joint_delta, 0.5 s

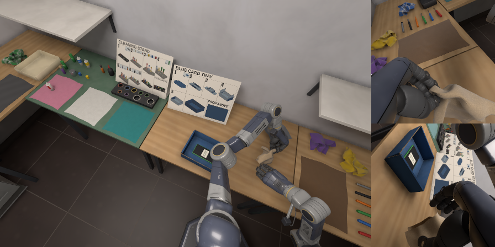R joints 3 30 -37 128 24 -96 -36, 403 15 187, 56 -1 -83, 16 98 10, 56, tips 15 13 124, 21 82 126, 4 86 125, -13 85 122, -27 84 111. L joints 4 79 -48 37 89 -100 -50, 552 4 186, -32 1 -95, -1 100 2, 0, tips 14 -45 122, 22 -57 126, 4 -52 124, -13 -49 122, -27 -51 109. Torso joints 500. Base. Camera 61 334 1004, 48 15 -86, 37 -93 5

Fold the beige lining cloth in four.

R521454535508530540527501t500497500i500500500m500497500r500500500l499502499 L524487506548494513554500t503487495i499513495m500500500r500500500l500500500 B500500500
